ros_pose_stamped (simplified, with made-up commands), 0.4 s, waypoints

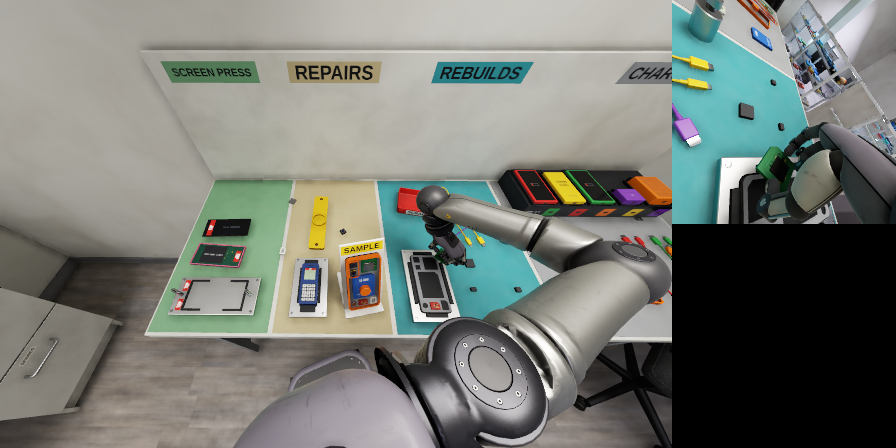R 278 -410 55, 0 0 -100, -91 -41 0, 21, tips 14 16 91, 14 61 91, 5 38 54, -8 36 48. Base. Head -21 55. Camera 118 -28 626, 54 -20 -82, -35 -94 0
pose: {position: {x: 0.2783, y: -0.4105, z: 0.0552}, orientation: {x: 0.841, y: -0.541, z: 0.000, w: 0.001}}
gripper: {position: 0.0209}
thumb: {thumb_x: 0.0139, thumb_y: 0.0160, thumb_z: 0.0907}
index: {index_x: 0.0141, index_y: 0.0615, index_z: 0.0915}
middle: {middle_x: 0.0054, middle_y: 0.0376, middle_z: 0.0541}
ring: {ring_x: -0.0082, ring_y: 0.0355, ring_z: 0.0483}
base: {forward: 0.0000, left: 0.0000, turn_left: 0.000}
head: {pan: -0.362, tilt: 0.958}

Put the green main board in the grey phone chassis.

pose: {position: {x: 0.2837, y: -0.3888, z: 0.0432}, orientation: {x: 0.971, y: -0.240, z: 0.001, w: 0.000}}
gripper: {position: 0.0060}
thumb: {thumb_x: 0.0143, thumb_y: 0.0194, thumb_z: 0.0894}
index: {index_x: 0.0147, index_y: 0.0566, index_z: 0.0901}
middle: {middle_x: 0.0054, middle_y: 0.0376, middle_z: 0.0540}
ring: {ring_x: -0.0082, ring_y: 0.0355, ring_z: 0.0482}
base: {forward: -0.0001, left: -0.0001, turn_left: 0.000}
